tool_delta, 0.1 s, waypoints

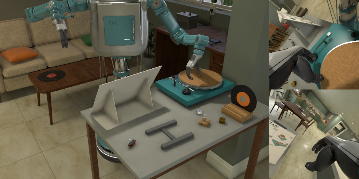R -381 474 1406, 5 98 -17, 29 -18 -94, 44, tips 15 17 124, 21 77 125, 4 77 125. L 376 747 1584, 32 94 8, 80 -32 51, 53, tips 15 -13 124, 21 -81 126, 4 -81 125. Base. Camera 904, -1 47 88, 100 1 0

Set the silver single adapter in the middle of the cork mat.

R500501501500500501500t500500500i500500500m500501500 L424485516505509452499t500500500i500500500m500500500 B500500500
